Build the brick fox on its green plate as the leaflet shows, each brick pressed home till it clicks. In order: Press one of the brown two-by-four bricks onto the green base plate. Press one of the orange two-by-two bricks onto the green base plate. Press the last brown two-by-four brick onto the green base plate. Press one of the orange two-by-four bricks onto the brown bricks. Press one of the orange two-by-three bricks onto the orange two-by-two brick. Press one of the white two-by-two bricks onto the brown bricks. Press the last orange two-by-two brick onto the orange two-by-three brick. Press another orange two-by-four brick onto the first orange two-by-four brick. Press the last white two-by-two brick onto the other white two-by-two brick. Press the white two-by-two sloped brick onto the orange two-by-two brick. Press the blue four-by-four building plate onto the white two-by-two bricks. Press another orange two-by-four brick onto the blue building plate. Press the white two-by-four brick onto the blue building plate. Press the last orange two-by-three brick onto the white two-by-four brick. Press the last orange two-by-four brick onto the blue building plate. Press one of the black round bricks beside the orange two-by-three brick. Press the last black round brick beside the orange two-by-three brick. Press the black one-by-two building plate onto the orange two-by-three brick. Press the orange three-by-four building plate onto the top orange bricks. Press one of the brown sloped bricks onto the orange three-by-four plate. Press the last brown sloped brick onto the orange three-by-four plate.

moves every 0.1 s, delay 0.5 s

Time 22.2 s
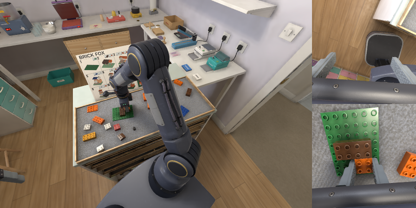C553 R452664363500600500477500597030e493552323 L385614251500600500576500565110e429539189 E460552

R501499499
hold
hold
hold
hold
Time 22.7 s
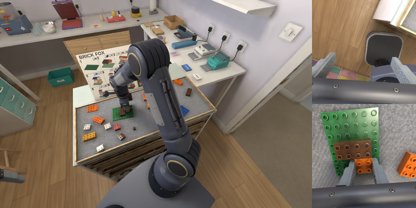C553 R452664363500600500477500597030e493551323 L385614251500600500576500565110e429539188 E460552

R501497500
R501487500
R501475500
R505465501500501500500
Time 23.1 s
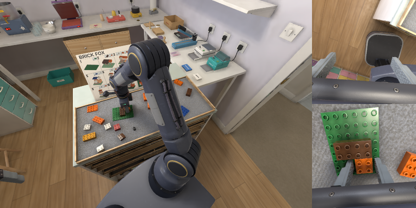C553 R452664362500600500477500597041e493551323 L385614251500600500576500565110e429539188 E460552

R514462504500502500536
R533470511500505500500
R553483518499509500500
R564495522499511500500
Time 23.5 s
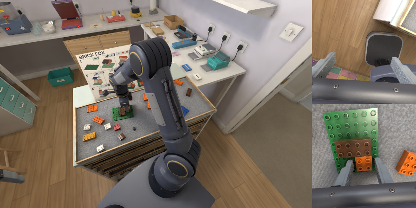C553 R452661363500600500477500597041e494550322 L385614251500600500576500565110e429539188 E460552

R567501523500511500500
R565504523500511500500e521499502
R567505524500512499500
R567505523500511499500
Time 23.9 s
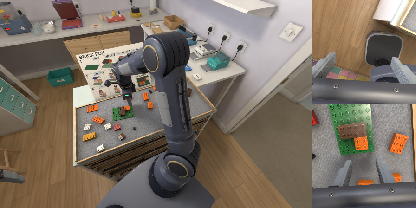C553 R462647366500600500482500598054e504545318 L385614251500600500576500565110e429539188 E460552

R567504523501511500500
R565504522501511500500
R565505522500511500500
R564505522500511500500
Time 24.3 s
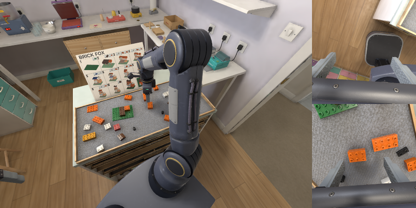C553 R489648376499600500498500600077e516543319 L385614251500600500576500565110e429539188 E460552

R565504523500511499500
R566504523500511499500
R562504521501511500500
R550503516501509500500
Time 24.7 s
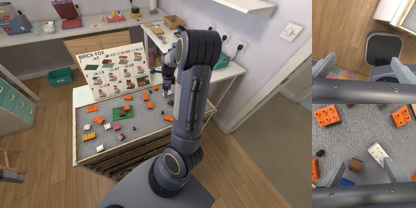C553 R517650386500600500515500599077e523545322 L385613251500600500576500565110e429539188 E460552

R534501511500506500500
R518500506
hold
hold
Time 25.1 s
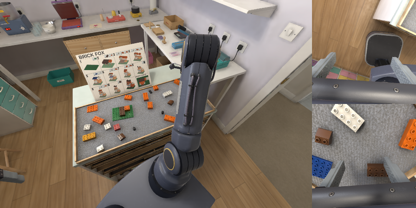C553 R544652396500600499530501595077e529551330 L385614251500600500576500565110e429539188 E460552

hold
hold
hold
hold
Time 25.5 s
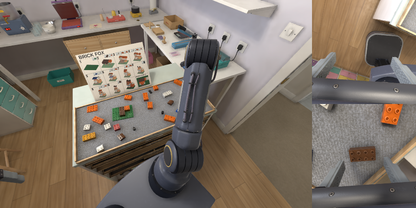C553 R557653400499600499537501593077e533557336 L385613251500600500576500565110e429539188 E460552

R499499498
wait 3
R499508497
R498517496501501500500e495504505
R499522497
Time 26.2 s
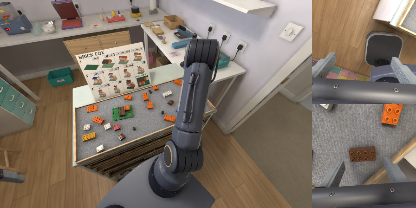C553 R557653400500600499537501593077e533556336 L385614251500600500576500565110e429539188 E460552

R500521498
R501517499
R500512499500500500460
R500507499500500500460
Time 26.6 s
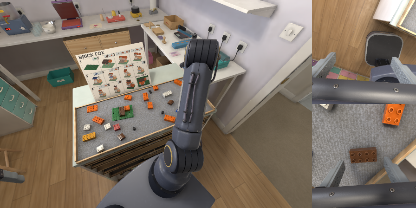C553 R556656400500600499538501593077e533557336 L385614251500600500576500565110e429539188 E460552

R500504499500500500460
hold
R500499499500500500460
R500499499500500500490
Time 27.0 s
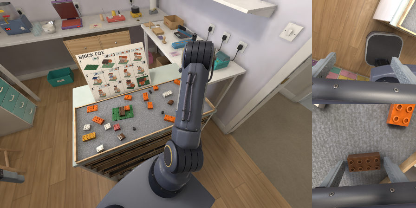C553 R556664399500600500538500592077e532560340 L385613251500600500576500565110e429539188 E460552

R500499499500500500490
R501499499500500500490
hold
hold
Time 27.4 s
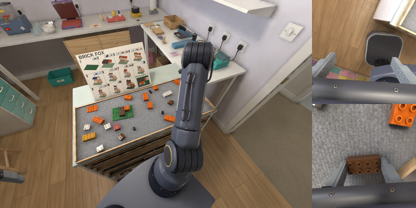C553 R556666399500600500538500592063e532561341 L385613251500600500576500565110e429539188 E460552

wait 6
R500492498
R498484498
R488474494501498500500
R474469489500496500500
R457474483500493500500
R444483478500491500500
R438491476500491500500
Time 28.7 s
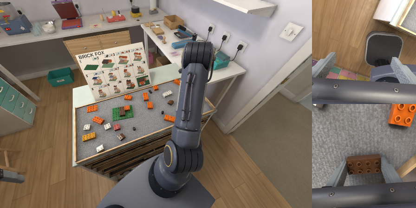C553 R556664399500600500538500592062e532561340 L385613251500600500576500565110e429539188 E460552

R437495475499491500500
R437499475499490500500
R437501475500490500500
R437501475500491500500e482494490
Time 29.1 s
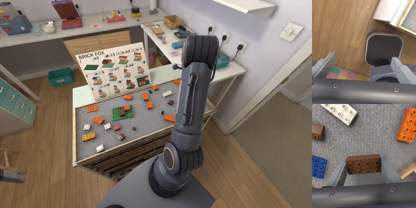C553 R543653394500600500531500595062e529552332 L385613251500600500576500565110e429539188 E460552

R436501475500490501500e479496492
R438501476500490501500
R436501475500490501500
R436501474500491500500
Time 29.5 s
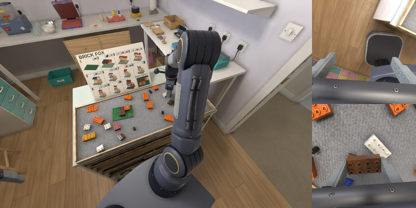C553 R516652384501600500517500598062e524546323 L385614251500600500576500565110e429539188 E460552

R438501476500491500500
R437501476500490500500
R437501475499490501500
R438501476500491501500
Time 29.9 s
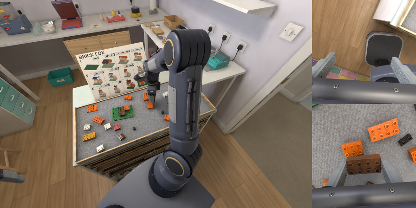C553 R489652374500600500503500600062e516544320 L385613251500600500576500565110e429539188 E460552

R441501477500491501500e464509494
R454503482500493500500
R468505487500495501500
R485504494
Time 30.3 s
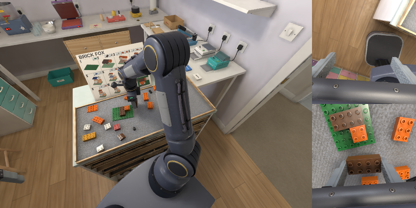C553 R462653364501600500489500599062e504545318 L385614251500600500576500565110e429539188 E460552

R497501498
R501500499500500500500
hold
R501501500
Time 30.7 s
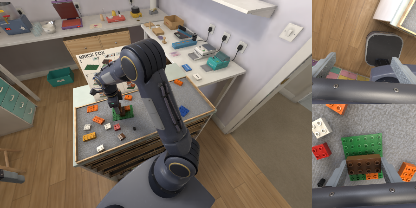C553 R440655356501600500478500598062e490549316 L385614251500600500576500565110e430539188 E460552

R502508500
R502516500
R501518500
R502515500
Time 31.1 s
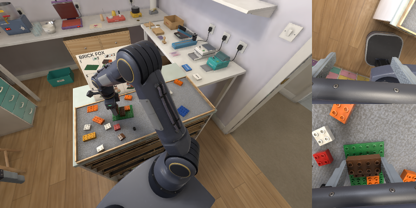C553 R437656354500600500477500597062e488550316 L385614251500600500576500565110e429539188 E460552

R503508500
R503502500
R502501501
R500501501
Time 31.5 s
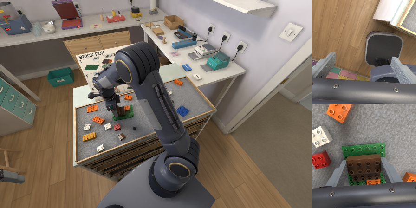C553 R437660355500600500477500597062e486551317 L385614251500600500576500565110e429539188 E460552

R500501500
R501502498
R502503498
R502506499
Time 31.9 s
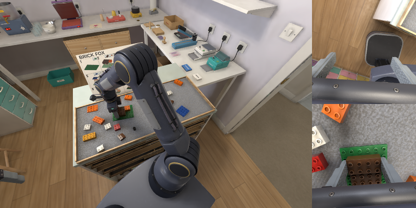C553 R438663355500600500477500597062e485553319 L385614251500600500576500565110e429539188 E460552

R502510499
R502513499
R501513499
hold
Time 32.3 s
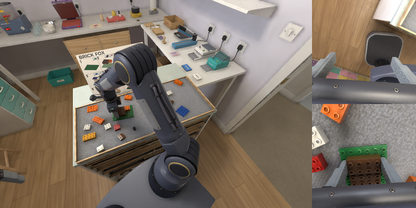C553 R438663355500600500477500597062e485553319 L385614251500600500576500565110e429539188 E460552

hold
R501505499
R501500499500500500511
R501499499
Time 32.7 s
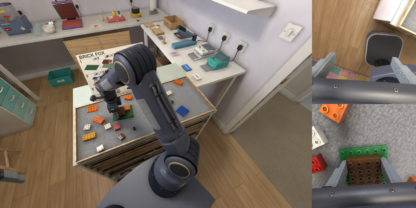C553 R437664355500600500477500597062e484554320 L385614251500600500576500565110e429539189 E460552

R501498499
hold
hold
hold
R501498500
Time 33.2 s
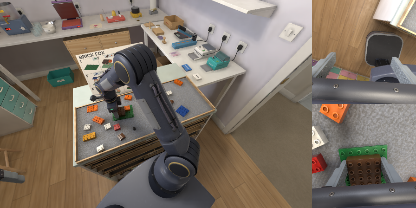C553 R438664355500600500477500597062e484553319 L385614251500600500576500565110e429539188 E460552

R501487500
R501476499500501500500
R497473497500503500500
R491478494500507500472
R476487487500517500500
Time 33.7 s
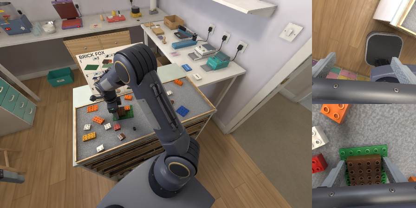C553 R438664355500600500477500597073e485553319 L385614251500600500576500565110e429539188 E460552

R462493480500526500500
R456499476500531500500
R457501477500531500500
R466501481500525500500e472513482
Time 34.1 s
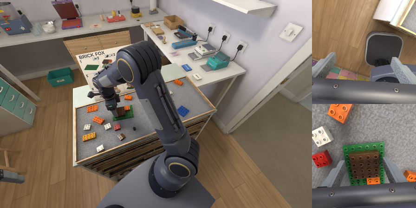C553 R437656354500600500479500598073e487550317 L385614251500600500576500565110e429539188 E460552

R478500487500517501500e481509487
R489500494500509501500
hold
hold
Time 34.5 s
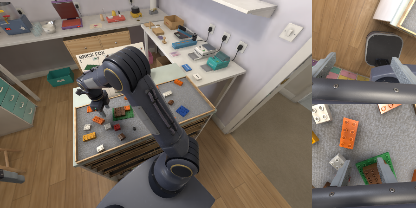C553 R423653347500600500512500599045e479552310 L385614251500600500576500565110e429539188 E460552

R502499500
hold
hold
R502499500
